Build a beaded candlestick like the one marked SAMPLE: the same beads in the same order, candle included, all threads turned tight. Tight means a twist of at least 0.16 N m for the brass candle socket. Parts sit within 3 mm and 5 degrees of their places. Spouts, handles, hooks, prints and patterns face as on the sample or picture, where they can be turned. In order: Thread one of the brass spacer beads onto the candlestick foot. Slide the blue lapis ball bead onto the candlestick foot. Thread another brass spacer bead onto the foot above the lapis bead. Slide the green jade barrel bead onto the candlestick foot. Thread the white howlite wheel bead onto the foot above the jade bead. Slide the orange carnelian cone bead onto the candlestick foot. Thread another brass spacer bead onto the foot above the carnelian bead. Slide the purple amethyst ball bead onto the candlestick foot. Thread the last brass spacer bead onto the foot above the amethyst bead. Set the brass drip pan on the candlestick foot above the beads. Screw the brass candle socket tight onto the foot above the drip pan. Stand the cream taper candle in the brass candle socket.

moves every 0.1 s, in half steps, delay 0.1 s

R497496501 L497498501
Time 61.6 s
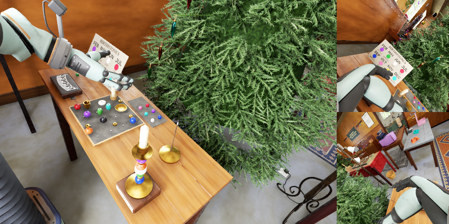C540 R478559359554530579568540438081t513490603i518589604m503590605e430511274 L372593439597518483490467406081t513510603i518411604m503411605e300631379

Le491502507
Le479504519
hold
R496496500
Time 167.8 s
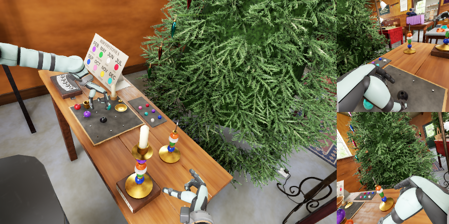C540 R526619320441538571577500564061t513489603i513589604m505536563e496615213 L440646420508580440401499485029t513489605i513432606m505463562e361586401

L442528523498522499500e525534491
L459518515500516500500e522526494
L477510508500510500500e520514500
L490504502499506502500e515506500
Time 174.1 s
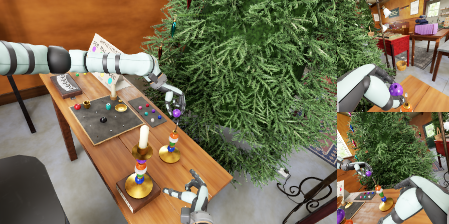C540 R527619320441538571577500564061t513489603i513589604m505536563e496615212 L525610382521579442406500467015t513480604i513444606m505462553e420581397

L505500472
L505500474
L501500481
L499502491
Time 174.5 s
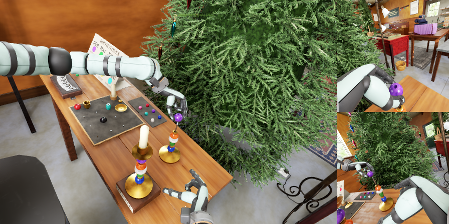C540 R527619320441538571577500564061t513489603i513589604m505536563e496615212 L526611377521579442406500467015t513480604i513444606m505462553e421582396

L498504499
L497506501
L496506500
L496506498
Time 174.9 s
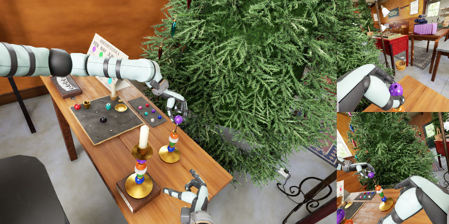C540 R527619320441538571577500564061t513489603i513589604m505536563e496615212 L527613377521578442406500467015t513480604i513444606m505462553e421583396

L498506499
hold
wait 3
L496496500
L494496500
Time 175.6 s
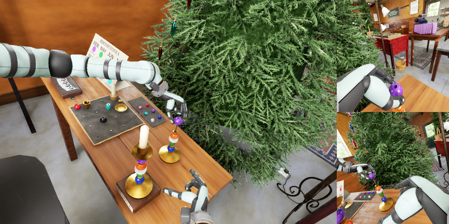C540 R527619320441538571577500564061t513489603i513589604m505536563e496615212 L527614377521579442406500467015t513480604i513444606m505462553e421583396

Lt502492499i500509498
hold
hold
L496504500
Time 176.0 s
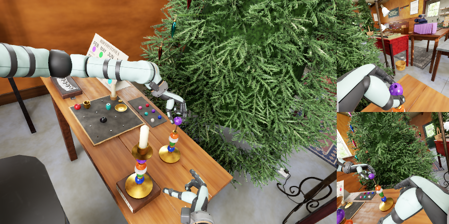C540 R527619320441538571577500564061t513489603i513589604m505536563e496615212 L526614377521579442406500467015t514480604i512443606m505462553e421583396

L496514500
L496526500
L496534498t499493499
L496532498
